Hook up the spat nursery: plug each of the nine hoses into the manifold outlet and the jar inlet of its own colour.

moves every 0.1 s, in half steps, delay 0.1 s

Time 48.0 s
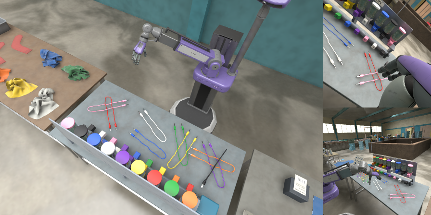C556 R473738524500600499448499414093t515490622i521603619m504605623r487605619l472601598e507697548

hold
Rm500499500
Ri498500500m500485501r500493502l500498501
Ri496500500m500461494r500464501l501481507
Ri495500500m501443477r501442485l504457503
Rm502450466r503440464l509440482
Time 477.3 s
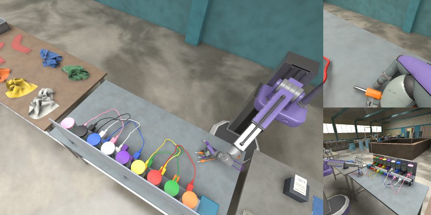C556 R595825371445584498505506600005t515530622i515565623m506536586r491531579l482532570e641774360

R500502500498500502500t500502500i500498500
Rt500506500i501495499
hold
R500500500500500498500t500505500i500497500
Rt500503499i500503501r500500499
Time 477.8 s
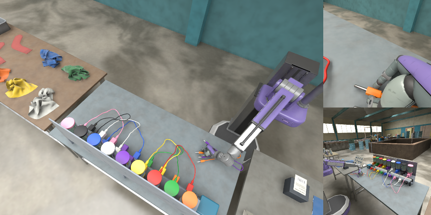C556 R595825371444583497505507600000t516534622i516562622m506536586r491531579l482532570e641774361

R500500502500502500500t501511495i501493498m500499497r500499497l501500498
Rt502519492i503482495m500498496r500499496l502499496
R500500500500500500500t501517492i503481494m500498496r500499496
R500500500t500508497i501488497m500498496r500499496l502499496
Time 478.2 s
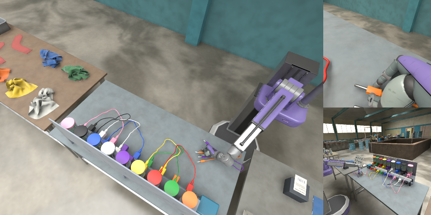C556 R595825371445583498506507600000t516538621i516562622m506535584r492531576l482532568e641774360

Rt500505498i500493498m500498496r500499496l501499496
R500500502500500502500m500499496r500499496l501499496
Rt501509497i501491498m500499496r500499496l501500496
Rt502512495i502489497m500499496r500499496l501500497
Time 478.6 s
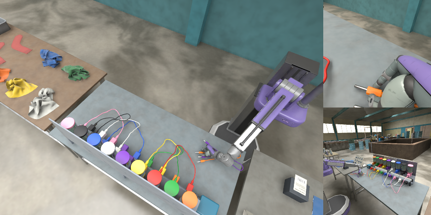C556 R595825371445583498506507600000t515536621i516561622m507533579r492529572l483530563e641774360

Rt502514494i502486496m500499496r500499496
Rt502516493i503484495m500499496r500499496l500500498
R500494500t504526488i505474490m500500497r500500496l500501499
R500486500t505530484i506469486m500500497l500501499
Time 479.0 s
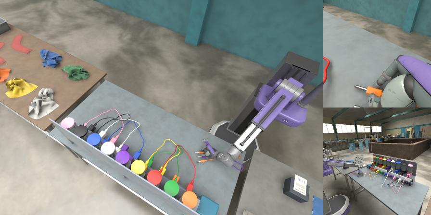C556 R595825371444583498506507600000t515537621i516561622m507532575r492528568l484530559e641775360

R502468502t503523489i504476491m500500497r500500497l500501499
R504448502500498502500t502514494i503485495m500500497r500500496l500500498
R508426501499494508500t501512495i501487496
R512406501501490514500m500501499
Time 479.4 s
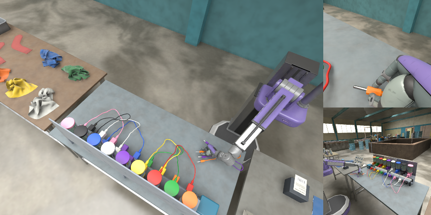C556 R595819371444583497505507600000t515537621i518561622m507532571r492528565l483531557e642770361

R520392502501488516500l501500501
R526384498501484518500t503516494i503483495
R531380495500480520500t503519491i503479493
R533378491501476518500t503523489i504476491
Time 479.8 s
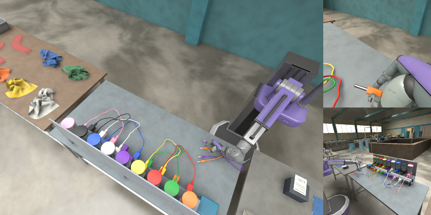C556 R598799370437577493497507600000t515537621i516561622m507533570r492528564l483531556e651755364

R533380487499472516500t504526487i505473489
R531382485499472514500t505529485i506469487
R530380478499472514500t505530483i504468485
R526380472499472514500
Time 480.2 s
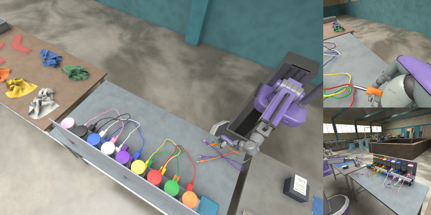C556 R605775367431570481478506597000t515537621i517561622m507533570r492528564l483531556e664738369

R521382466497470514500
R517382463497470514500
R513384459495472512500
R512386457495472512500
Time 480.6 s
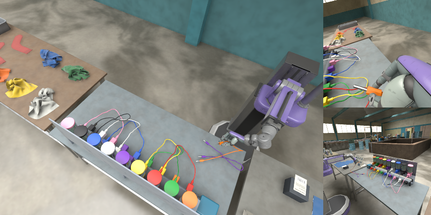C556 R609751360431564466459504591000t515537621i517560622m507533570r492528564l483531556e673722372

R510384455495472514500
R510384457495472514500
R513382461493472513500
R515380465493472511500
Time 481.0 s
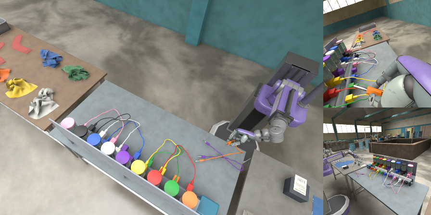C556 R611729351433557452443503582000t515537621i517560622m507533570r492528564l483531556e677707373

R518378475491474511500
R517378485491476511500t506530483
R518378499491478511500
R517378507491480509500
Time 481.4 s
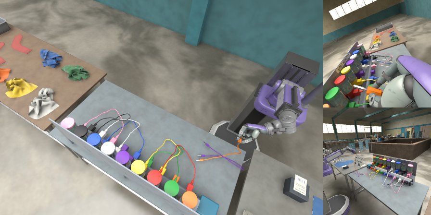C556 R615705345439550438430502571000t515537621i517560622m507533570r492528564l483531556e680691376

R519378516491482507500
R521376518491482507500
R520378520491484509500
R519378518491484509500
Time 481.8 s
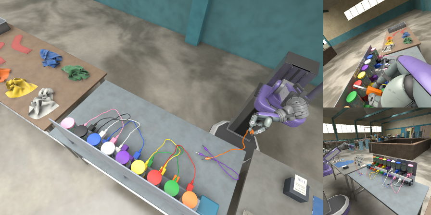C556 R619680347445544428421502561000t515537621i517560622m507533570r492528564l483531556e683674384

R517382513491484507500
R515390511492484505500
R511412511494488505500
R507436509496492506500t506529484i505468485
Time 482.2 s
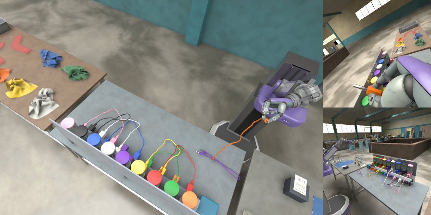C556 R623657349452537421415501552000t515537621i517560622m507533570r492528564l483531556e684658390

R504462504496494504500
hold
hold
hold
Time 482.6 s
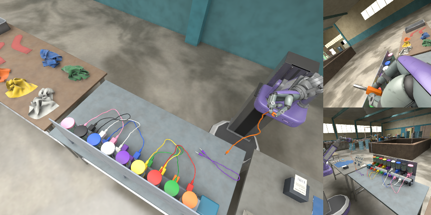C556 R625648350455534418412500548000t516537621i517560622m507533570r492528564l483531556e684652392

hold
hold
hold
R500498502
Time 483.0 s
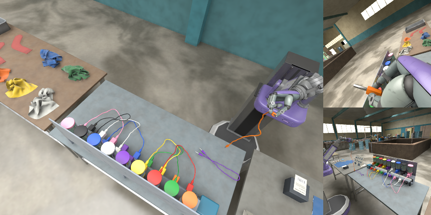C556 R625648350455534418412500548000t516537621i517560622m507533570r492528564l483531556e684652392

hold
hold
hold
hold
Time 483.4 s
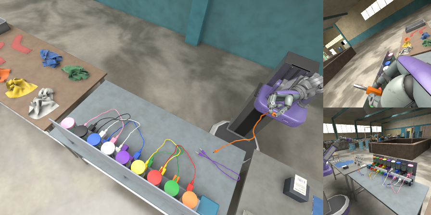C556 R625648350455534418412500548000t516537621i517560622m507533570r492528564l483531556e684652392

hold
hold
hold
hold
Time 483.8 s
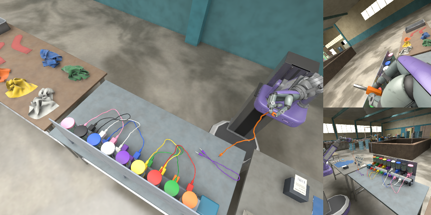C556 R625648350455534418412500548000t516537621i517560622m507533570r492528564l483531556e684652392

hold
hold
hold
hold
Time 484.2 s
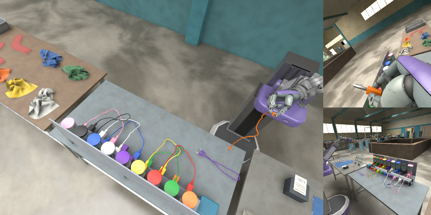C556 R625648350455534418412500548000t516537621i517560622m507533570r492528564l483531556e684652392

hold
hold
hold
hold
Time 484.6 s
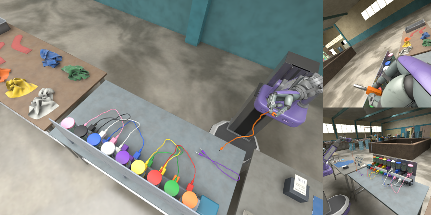C556 R625648350455534418412500548000t516537621i517560622m507533570r492528564l483531556e684652392

hold
hold
hold
hold
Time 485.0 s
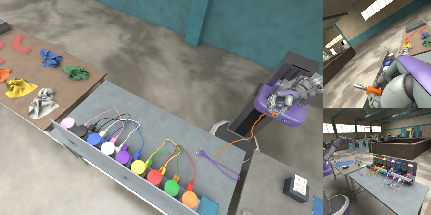C556 R625648350455534418412500548000t516537621i517560622m507533570r492528564l483531556e684652392

hold
hold
hold
hold
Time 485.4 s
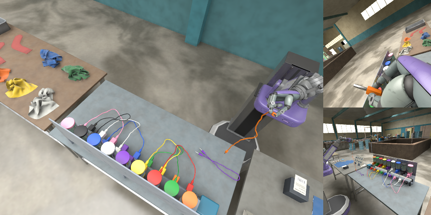C556 R625648350455534418412500548000t516537621i517560622m507533570r492528564l483531556e684652392

Rt507529485i506468485
hold
hold
hold
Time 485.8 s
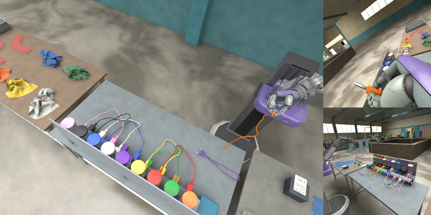C556 R625648350455534418412500548000t518537621i516560622m507533570r492528564l483531556e684652392

Rt502529484
hold
hold
hold
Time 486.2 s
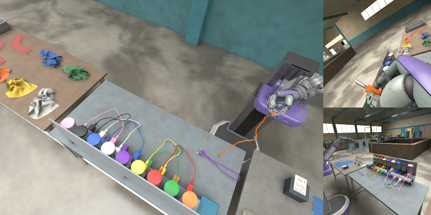C556 R625648350455534418412500548000t519537621i516560622m507533570r492528564l483531556e684652392

hold
Rt501529485
hold
hold
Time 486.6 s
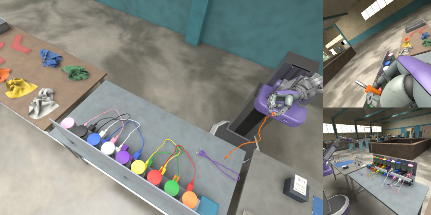C556 R625648350455534418412500548000t519537621i516560622m507533570r492528564l483531556e684652392

hold
hold
hold
Rt500529485i506468485
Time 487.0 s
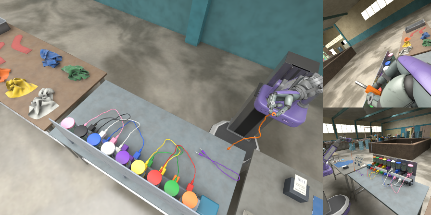C556 R625648350455534418412500548000t519537621i516560622m507533570r492528564l483531556e684652392

hold
hold
hold
hold
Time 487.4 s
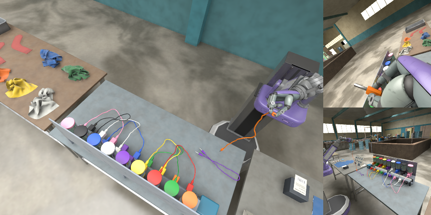C556 R625648350455534418412500548000t515537621i517560622m507533570r492528564l483531556e684652392

hold
hold
Rt506529485
hold
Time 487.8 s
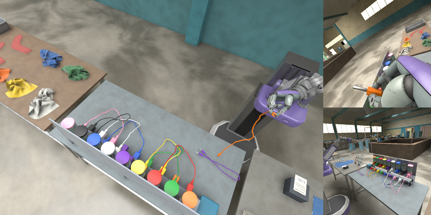C556 R625648350455534418412500548000t514537621i517560622m507533570r492528564l483531556e684652392

hold
hold
hold
hold
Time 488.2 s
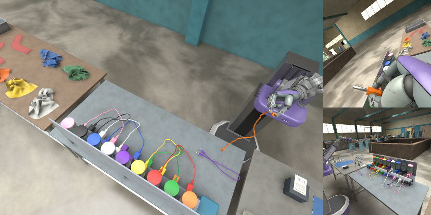C556 R625648350455534418412500548000t514537621i517560622m507533570r492528564l483531556e684652392

hold
hold
Rt507529485
hold
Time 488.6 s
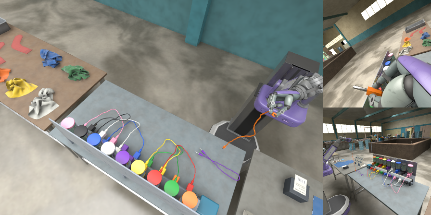C556 R625648350455534418412500548000t514537621i517560622m507533570r492528564l483531556e684652392

hold
hold
hold
hold
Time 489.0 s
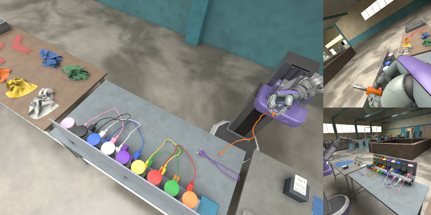C556 R625648350455534418412500548000t515537621i517560622m507533570r492528564l483531556e684652392

hold
hold
hold
hold
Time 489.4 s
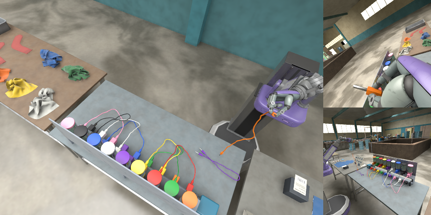C556 R625648350455534418412500548000t515537621i517560622m507533570r492528564l483531556e684652392

hold
hold
hold
hold
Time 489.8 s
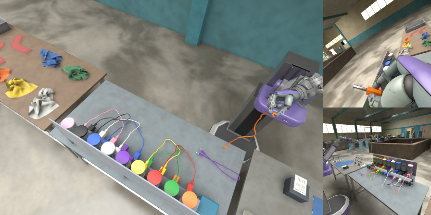C556 R625648350455534418412500548000t515537621i517560622m507533570r492528564l483531556e684652392

hold
hold
hold
Rt507529485i506468485
